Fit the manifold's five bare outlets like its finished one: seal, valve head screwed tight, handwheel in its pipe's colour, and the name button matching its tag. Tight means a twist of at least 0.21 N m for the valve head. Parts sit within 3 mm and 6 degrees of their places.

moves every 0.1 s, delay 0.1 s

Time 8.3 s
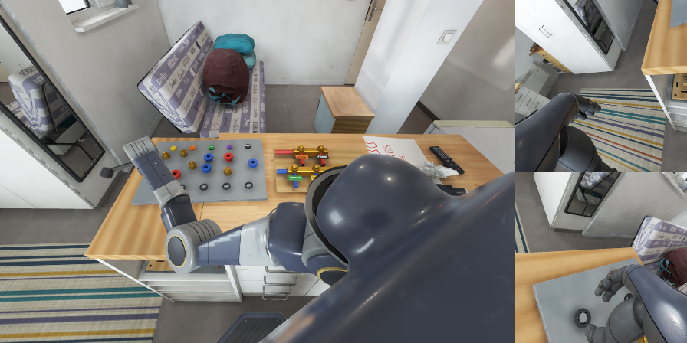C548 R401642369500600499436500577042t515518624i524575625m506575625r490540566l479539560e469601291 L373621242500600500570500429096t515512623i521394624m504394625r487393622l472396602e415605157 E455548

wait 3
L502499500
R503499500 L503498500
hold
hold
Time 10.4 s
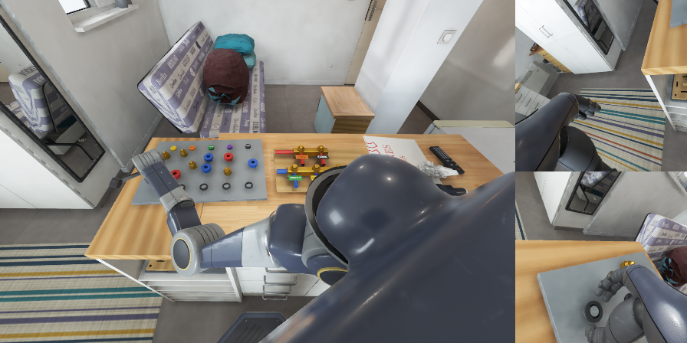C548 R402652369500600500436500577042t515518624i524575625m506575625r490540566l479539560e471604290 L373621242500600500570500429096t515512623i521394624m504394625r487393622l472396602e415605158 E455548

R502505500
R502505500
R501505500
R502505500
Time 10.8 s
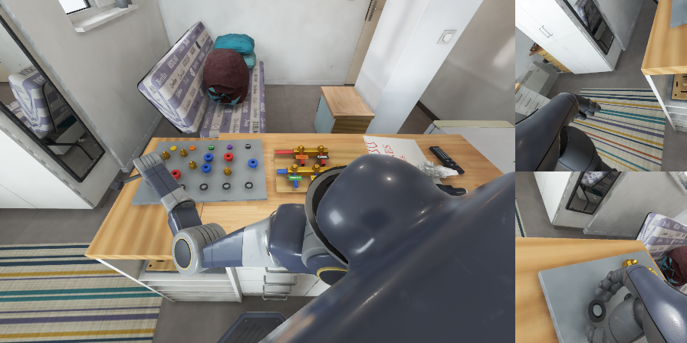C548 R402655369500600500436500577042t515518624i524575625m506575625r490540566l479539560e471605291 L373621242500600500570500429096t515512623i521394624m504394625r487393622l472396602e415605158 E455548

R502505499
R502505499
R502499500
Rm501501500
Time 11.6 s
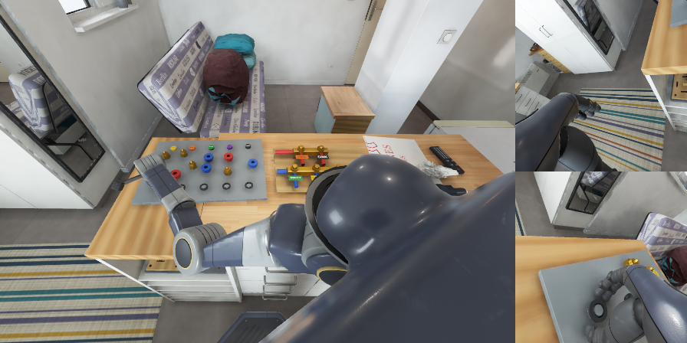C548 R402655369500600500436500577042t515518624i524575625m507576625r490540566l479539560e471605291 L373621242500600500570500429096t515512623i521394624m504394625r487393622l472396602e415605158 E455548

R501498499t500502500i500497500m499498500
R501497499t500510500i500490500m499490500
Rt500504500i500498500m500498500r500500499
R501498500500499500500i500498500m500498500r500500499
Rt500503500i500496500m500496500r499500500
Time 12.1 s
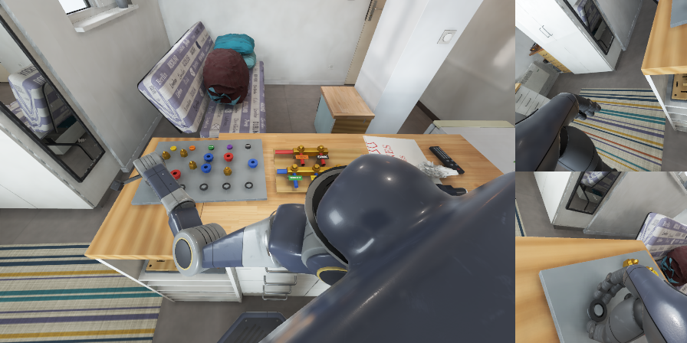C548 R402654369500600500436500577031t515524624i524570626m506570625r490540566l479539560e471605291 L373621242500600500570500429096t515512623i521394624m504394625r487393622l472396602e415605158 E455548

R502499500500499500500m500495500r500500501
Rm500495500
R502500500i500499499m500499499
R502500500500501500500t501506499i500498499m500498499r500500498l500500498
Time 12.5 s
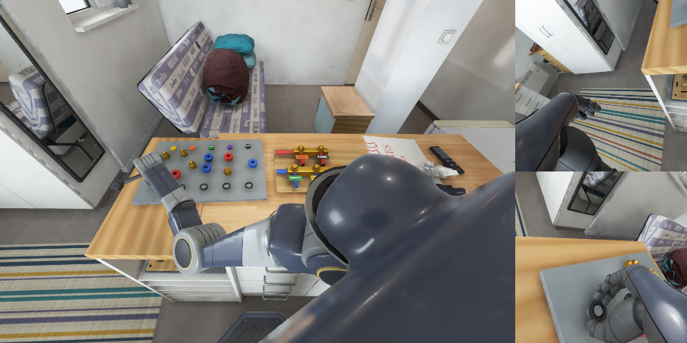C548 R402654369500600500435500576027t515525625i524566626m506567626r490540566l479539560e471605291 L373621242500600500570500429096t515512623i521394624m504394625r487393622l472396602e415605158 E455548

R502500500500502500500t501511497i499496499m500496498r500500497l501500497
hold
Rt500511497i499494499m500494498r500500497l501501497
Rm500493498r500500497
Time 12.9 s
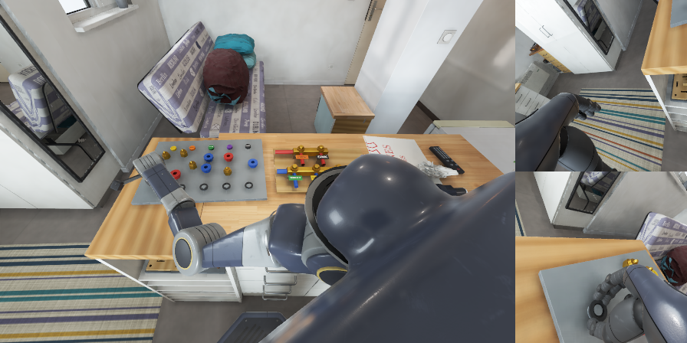C548 R402654369500600500437500577025t515527624i523566625m506568625r490540564l479539557e471605291 L373621242500600500570500429096t515512623i521394624m504394625r487393622l472396602e415605158 E455548

Rl500500498
R501498500t501510498r500500497l500500498
R501492499
R504485500r500501497l500501498
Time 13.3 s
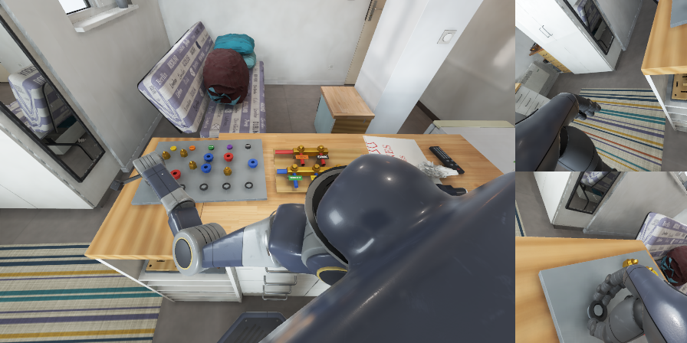C548 R402654369500600500437500577024t515527624i524565625m507567625r490540560l479540554e471604291 L373621242500600500570500429096t515512623i521394624m504394625r487393622l472396602e415605158 E455548

R514479502
R526477503500502500500
R540481505500505500500t501511497m500495498r500501498l500501498
R550485507500507500500
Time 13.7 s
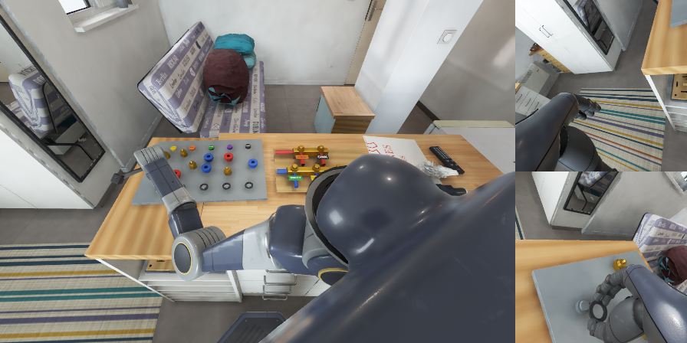C548 R410645370500600500438500579024t515526624i524565625m507567625r490541558l479541553e473607287 L373621242500600500570500429096t515512623i521394624m504394625r487393622l472396602e415605158 E455548

R555488508500508500500e510513491
R555490508500510500500r499501499e509511492
R555493508499511499500
R556494508499510499500
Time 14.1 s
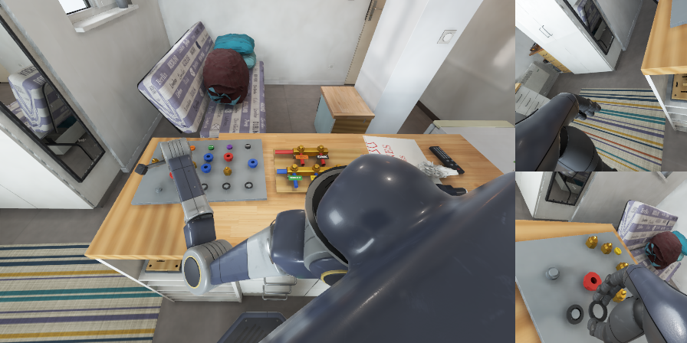C548 R433640373499600501450499586024t515527624i524565625m507567625r490542556l478542551e477613283 L373621242500600500570500429096t515512623i521394624m504394625r487393622l472396602e415605158 E455548

R556493508500510500500
R556493508500510500500
R556494508500510499500e506505504
R555494508499511499500e505503505
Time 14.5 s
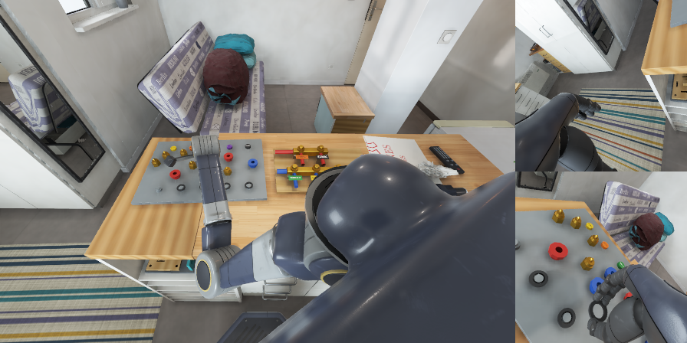C548 R457637376500600501463499593024t515527624i524565625m507567625r490542556l478542551e482618283 L373621242500600500570500429096t515512623i521394624m504394625r487393622l472396602e415605158 E455548

R554493508499510500500e505503508
R555493508500510500500e505502510
R555494508500510499500
R555494507500510499500
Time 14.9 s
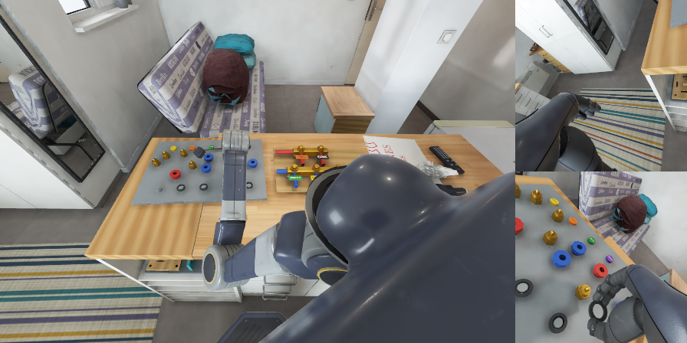C548 R481634380500600500479500598024t515527624i524565625m507567625r490542556l478542551e484619288 L373621242500600500570500429096t515512623i521394624m504394625r487393622l472396602e415605158 E455548

R555493507500510500500
R555493508500510500500
R554493508500510500500
R554494507500510500500e502493524
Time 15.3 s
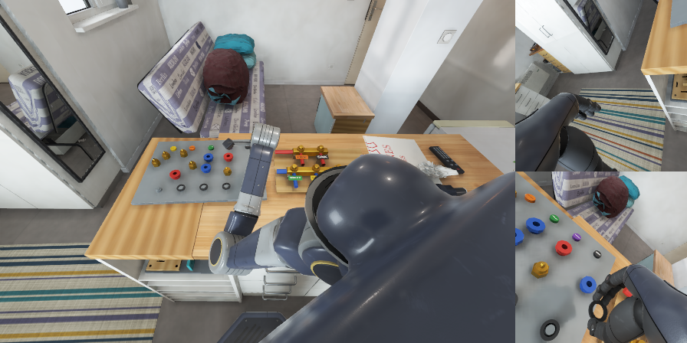C548 R505632383500600500494500600024t515527624i524565625m507567625r490542556l478542551e487618296 L373621242500600500570500429096t515512623i521394624m504394625r487393622l472396602e415605158 E455548

R553495507500510500500
R550496507500509500500
R544498506500506499500
R536500505500503499500
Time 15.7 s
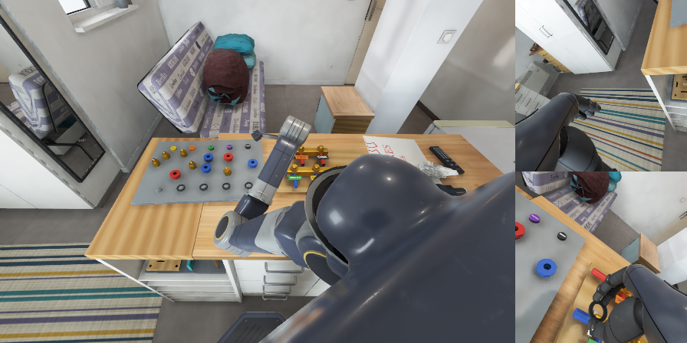C548 R527630386500600500508500600024t515527624i524565625m507567625r490542556l478542551e490616307 L373621242500600500570500429096t515512623i521394624m504394625r487393622l472396602e415605157 E455548

R526503503
R517505501
R509504500
hold
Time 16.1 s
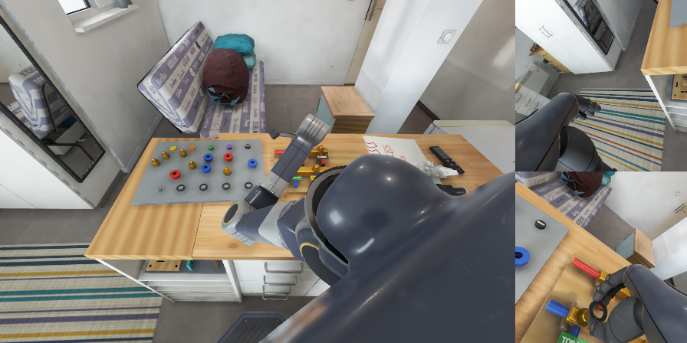C548 R537631387500600500510500600024t515527624i524565625m507567625r490542556l478542551e493616311 L373621242500600500570500429096t515512623i521394624m504394625r487393622l472396602e415605157 E455548

hold
hold
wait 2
R500500499
hold
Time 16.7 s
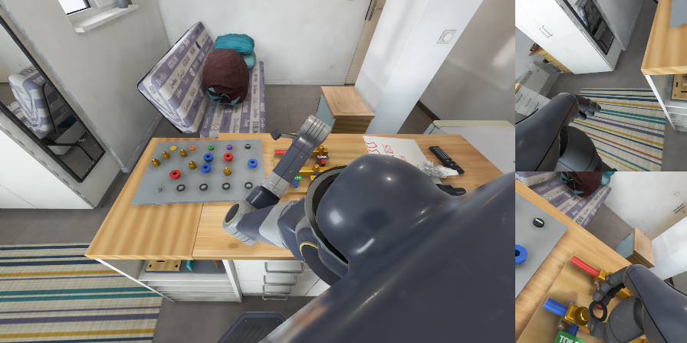C548 R537632387501600500509500600024t515527624i524565625m507567625r490542556l478542551e493616311 L373621242500600500570500429096t515512623i521394624m504394625r487393622l472396602e415605157 E455548

hold
hold
R501507500t500509498i500496499m499495499r500501500
R502515501t500508498i500497499m499496499
R502517501t500507499
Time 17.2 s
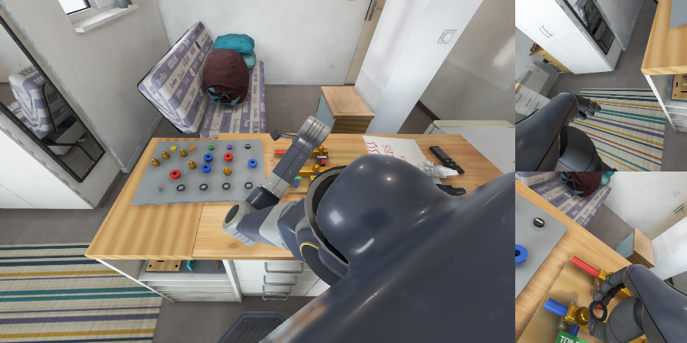C548 R537634388501600500509500600024t515527624i524565625m506567625r490543556l478542551e494617309 L373621242500600500570500429096t515512623i521394624m504394625r487393622l472396602e415605158 E455548

R502516500e500504493
R501513500t501506499i500498499m500496499r500500501l500500501
R500509499
R501506499m500497499
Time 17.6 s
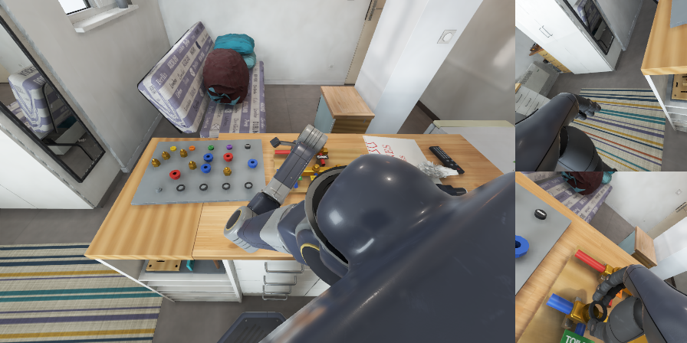C548 R538640388500600500509500600025t515526624i524565625m506567625r490543557l478542551e494619307 L373621242500600500570500429096t515512623i521394624m504394625r487393622l472396602e415605157 E455548

R501505499t500506499i499498500r500500501l501499501
R501505500
R501505500r500499501
R501504499
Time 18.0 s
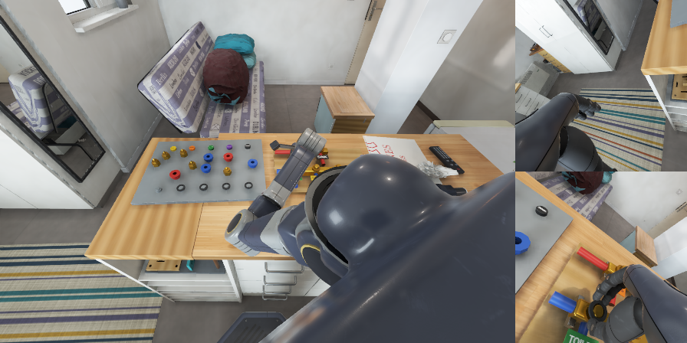C548 R538643388500600500510500600025t515526624i524566625m506567625r490543558l478541552e495620305 L373621242500600500570500429096t515512623i521394624m504394625r487393622l472396602e415605158 E455548

R501504499
Rl500500501
hold
R501500499500500501500
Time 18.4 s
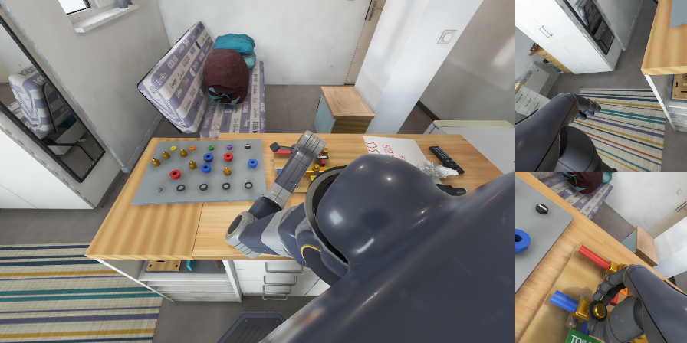C548 R538644388500600500510500600025t515526624i524566625m506567625r490542558l478541553e495620305 L373621242500600500570500429096t515512623i521394624m504394625r487393622l472396602e415605158 E455548

hold
R501501500
Rt500504499m500497499
Rt500501500i500499500m500499500
Rt500499500i500501500m500501500
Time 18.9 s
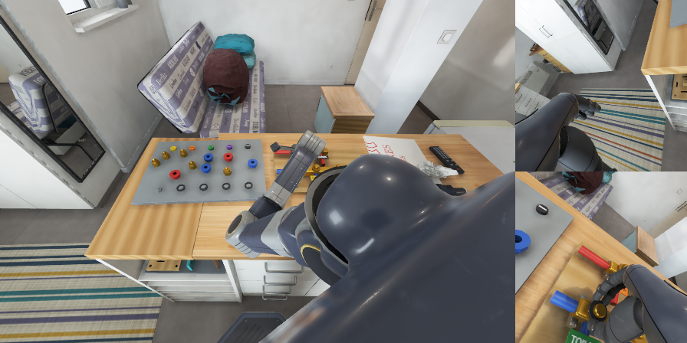C548 R538644388500600500510500600026t515526624i524566626m506567625r490542558l478541553e495620305 L373621242500600500570500429096t515512623i521394624m504394625r487393622l472396602e415605158 E455548

Rt500498500i500503500m500503500
Rt500497500i500504500m500504500
Rt500496500i500505500m500505500
Rt500496500i500505500r500499503l500500502
Rr500499505
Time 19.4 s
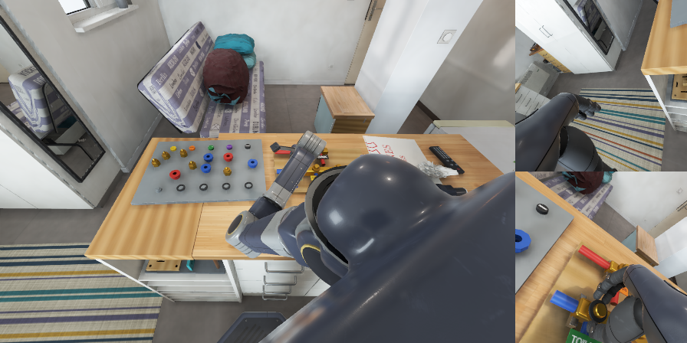C548 R538644388500600500510500600035t515522625i524571626m506572625r490542558l478541553e495620305 L373621242500600500570500429096t515512623i521394624m504394625r487393622l472396602e415605158 E455548

hold
Rr500499504l500500502
Rr500500502
R501499499r500500502
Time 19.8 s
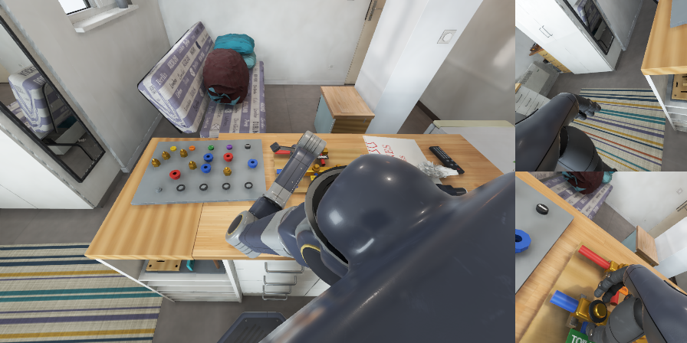C548 R538644388500600500510500600038t515520624i524573625m506574625r490540564l478541556e495620305 L373621242500600500570500429096t515512623i521394624m504394625r487393622l472396602e415605158 E455548

R501497499l500500502
R500492499r500500501
R499486499
R495477499l501499502
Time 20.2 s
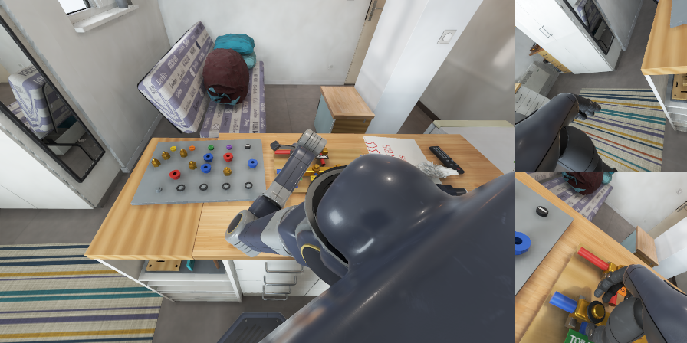C548 R537641388500600500510500600039t515520624i524573625m506574625r490540566l478541558e494619306 L373621242500600500570500429096t515512623i521394624m504394625r487393622l472396602e415605158 E455548

R487471498500498500500
R473473495500495500500l501499500
R459478492500492500500t500498500i500502500m500502500l500499500e484494491
R452487491500491500500e484498483
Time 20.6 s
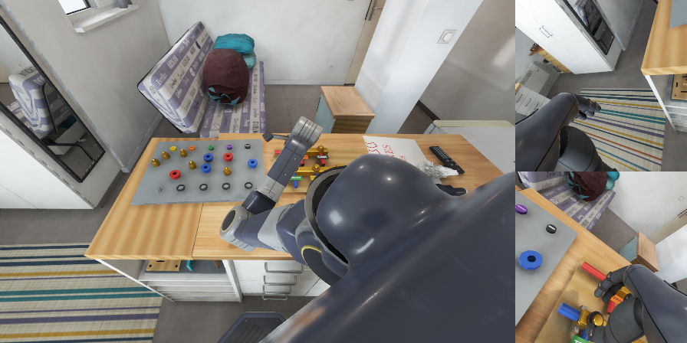C548 R525630386500600500502500600039t515520624i524574626m506574625r490540566l479539559e489616306 L373621242500600500570500429096t515512623i521394624m504394625r487393622l472396602e415605157 E455548

R450496491500490500500e488502478
R450502491500490500500
R450504491500490500500
R450505492499490501500
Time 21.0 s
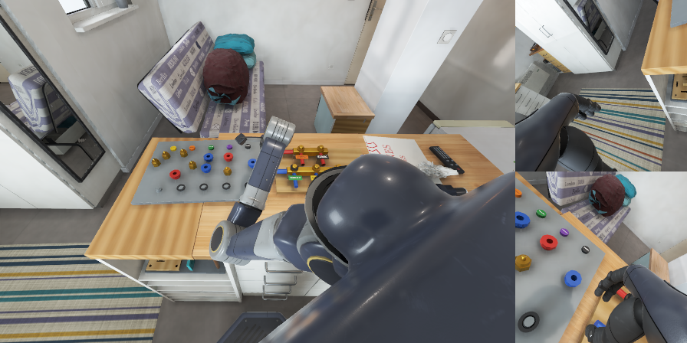C548 R503629382501600501487499599042t515518624i524575626m506576625r490540566l478539560e486618295 L373621242500600500570500429096t515512623i521394624m504394625r487393622l472396602e415605158 E455548

R450505492499490501500
R450505492500490500500
R450505491500491500500e494499484
R450506491500491501500e493497486
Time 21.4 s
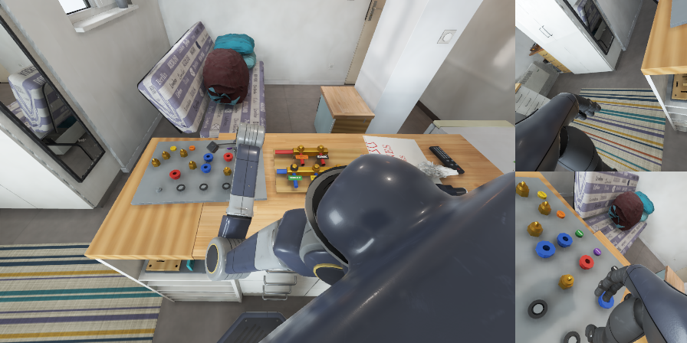C548 R480632379501600500473500596042t515518624i524575626m506576625r490540566l478539560e484618288 L373621242500600500570500429096t515512623i521394624m504394625r487393622l472396602e415605158 E455548

R450505491500490501500e494497489
R450505492500490501500e494496492
R450505492500490500500e493495494
R451505492500490500500e492494496
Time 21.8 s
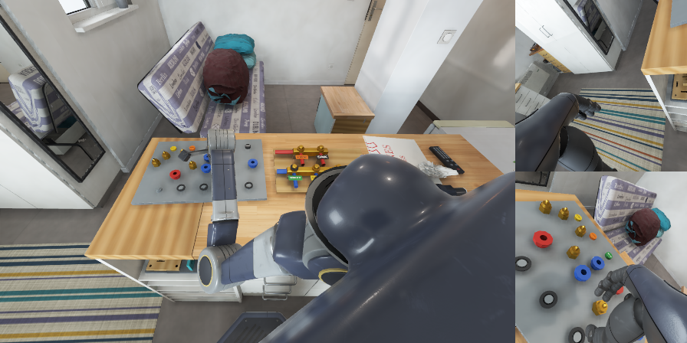C548 R457635375500600500458500591042t515518624i524575626m506576625r490540566l478539560e481616284 L373621242500600500570500429096t515512623i521394624m504394625r487393622l472396602e415605158 E455548

R451505492500490501500e491493497
R453506492500491501500e491492498
R456507492501492501500
R462507493501495501500
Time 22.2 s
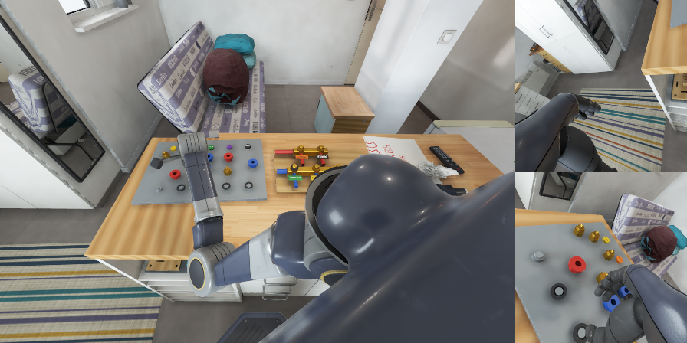C548 R435637372500600500446500584042t515518624i524575626m506576625r490540566l478539560e477613283 L373621242500600500570500429096t515512623i521394624m504394625r487393622l472396602e415605158 E455548

R470508495500497500500
R480509497
R488508498
R495505499
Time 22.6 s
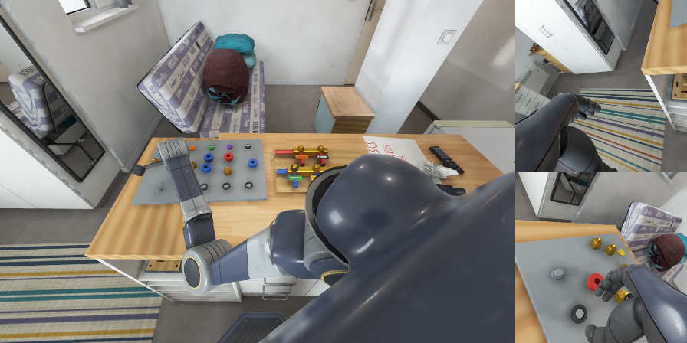C548 R425641370501600500444500583042t515518624i524575626m506576625r490540566l478539560e476611284 L373621242500600500570500429096t515512623i521394624m504394625r487393622l472396602e415605158 E455548

R500501499
hold
hold
hold
hold
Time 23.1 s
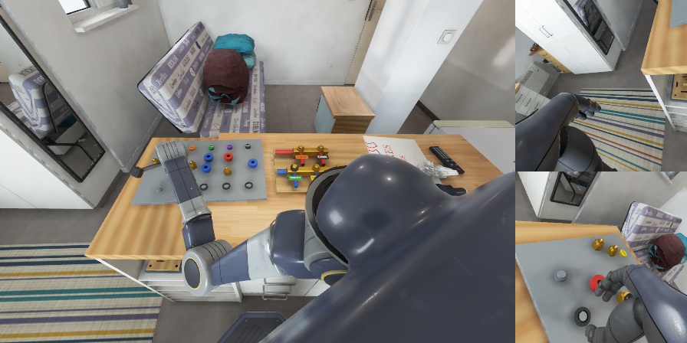C548 R424642370500600500444500583042t515518624i524575626m506576625r490540566l478539560e476612284 L373621242500600500570500429096t515512623i521394624m504394625r487393622l472396602e415605158 E455548

hold
R502499501
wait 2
R502500500
hold
R502504500
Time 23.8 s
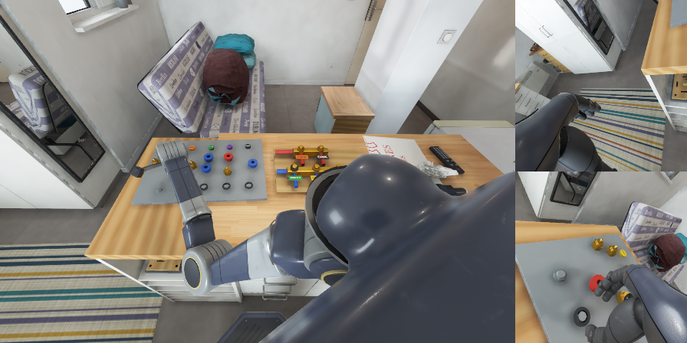C548 R424642370500600500444500583042t515518624i524575626m506576625r490540566l478539560e476612284 L373621242500600500570500429096t515512623i521394624m504394625r487393622l472396602e415605158 E455548

R502511499
R502517498
R501519499500499501500
R501517500
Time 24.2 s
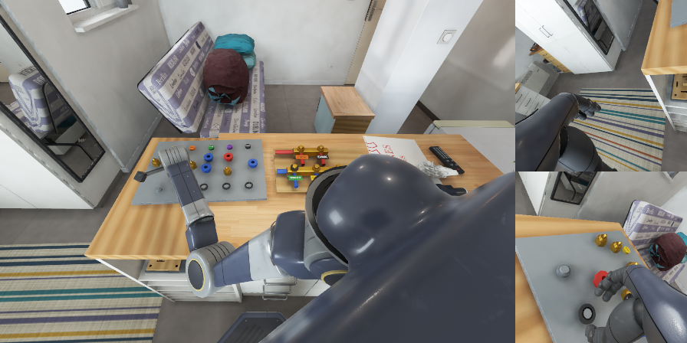C548 R424649370500600500443500582042t515518624i524575626m506576625r490540566l478539560e478614283 L373621242500600500570500429096t515512623i521394624m504394625r487393622l472396602e415605158 E455548

R501514500
R501511499t500506500i500495500m500495500
R502508500
R502505500t500506500i500494500m500495500
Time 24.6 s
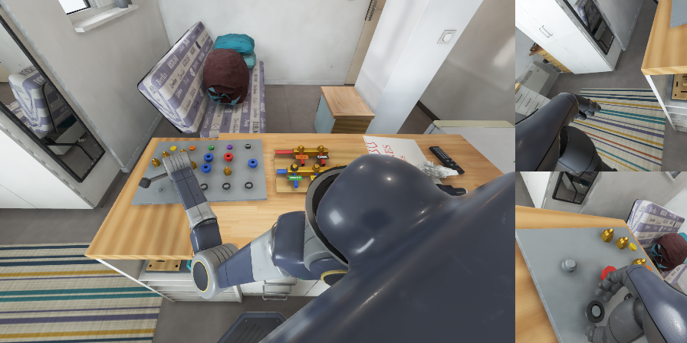C548 R424654370500600500443500582035t515522625i524572626m506572625r490540566l478539560e480616283 L373621242500600500570500429096t515512623i521394624m504394625r487393622l472396602e415605158 E455548

Rt500505500i500494500m500495500
Rt500504500i500495500m500495500
Rt501503499i500498499m500498499
Rt501507498i499497499m500498499r500500498l501501498
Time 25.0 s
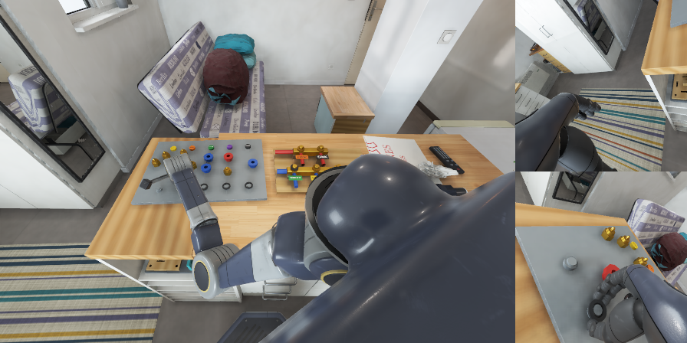C548 R424655370500600500443500582027t515525625i524567626m506568626r490540566l478539560e480616283 L373621242500600500570500429096t515512623i521394624m504394625r487393622l472396602e415605158 E455548

Rt501508498m500498499r500500497
Rt500508498i499496499m500496499l501501497
Rr500500497
Ri500495499r500500497l501500498
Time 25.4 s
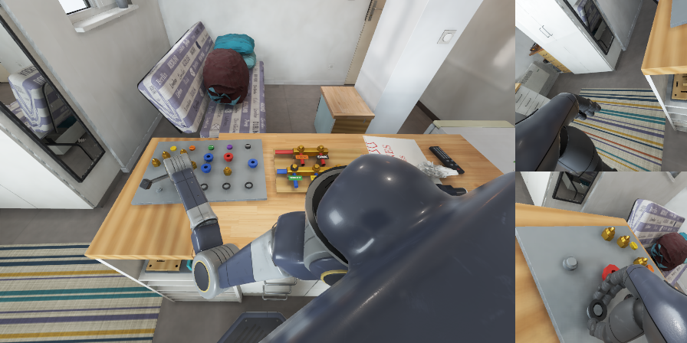C548 R424654370500600500443500582026t515527624i523567625m506568625r490540563l479540557e480616283 L373621242500600500570500429096t515512623i521394624m504394625r487393622l472396602e415605158 E455548

R501496500l500500498
R501489500t500508498r500500497l500500498
R507482502l500500498e494495500
R518478506500501500500r500501497l500501498
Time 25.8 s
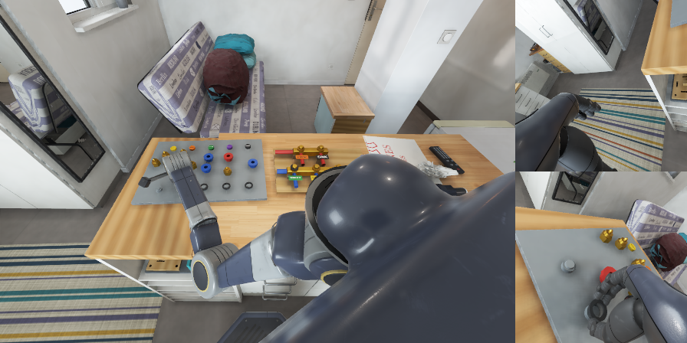C548 R425650370500600500443500582025t515527624i524567625m506568625r490540559l479540554e479615283 L373621242500600500570500429096t515512623i521394624m504394625r487393622l472396602e415605158 E455548

R531479511500503500500m500495498l500501498
R542483516500505500500t501509498r500501498l500501498
R549487518500507500500r500501498l500501498
R551490519499508500500e503501509
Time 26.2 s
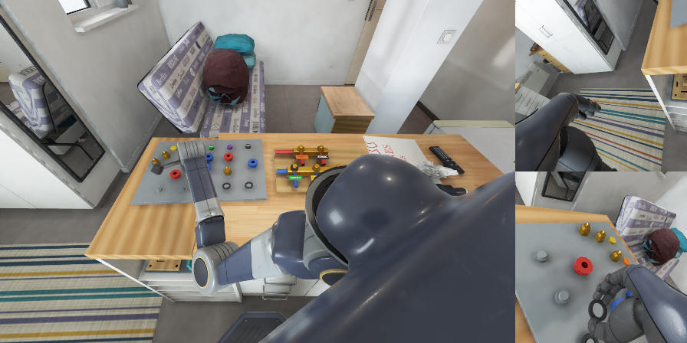C548 R442642376499600501449499586025t515527624i524567625m506567625r490541557l478541552e480616285 L373621242500600500570500429096t515512623i521394624m504394625r487393622l472396602e415605158 E455548

R551492519499509500500i499495499r499501499
R550492519500509500500t501510498r499502499
R551493519500509499500
R551494519500509499500
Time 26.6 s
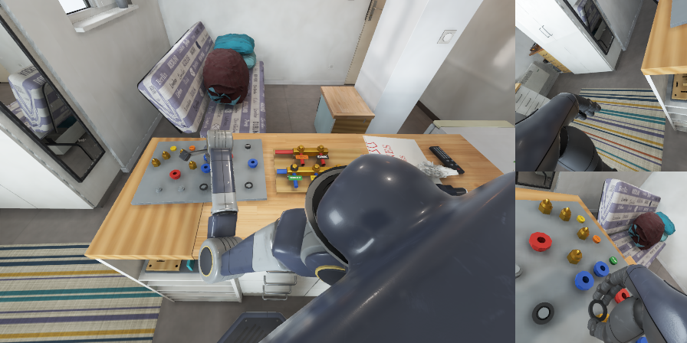C548 R464639385500600500462500592025t515527624i524566625m506567625r490543555l478542551e482616291 L373621242500600500570500429096t515512623i521394624m504394625r487393622l472396602e415605158 E455548

R551494519500509500500e502496518
R551493519500509500500e501494520
R550493519500509500500e503494522
R551494519500509500500e505494524
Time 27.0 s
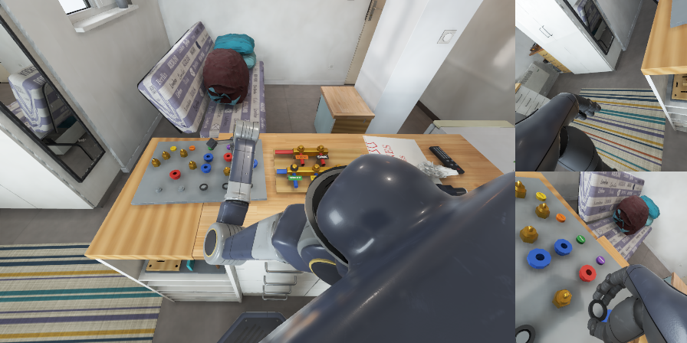C548 R486636393500600500475500597025t515527624i524566625m506567625r490543555l478542551e483615299 L373621242500600500570500429096t515512623i521394624m504394625r487393622l472396602e415605157 E455548

R551494519500509500500e506493526
R550493519500509500500
R550493519500509500500
R551494519500509499500
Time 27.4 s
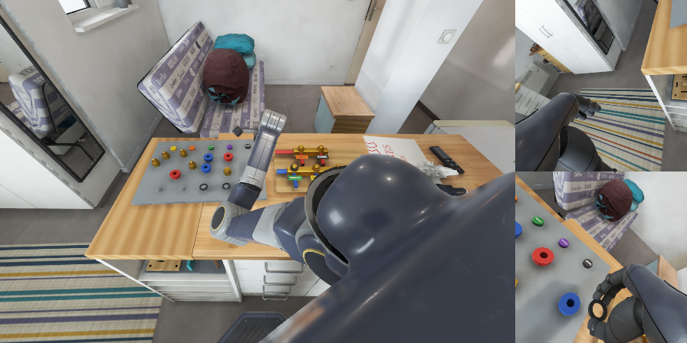C548 R508634402499600500489500599025t515527624i524566625m506567625r490543555l478542551e487611311 L373621242500600500570500429096t515512623i521394624m504394625r487393622l472396602e415605157 E455548

R551493519501510499500
R550493519501510500500e514487528
R549494518500508500500e516485529
R548495517500508500500e519487527
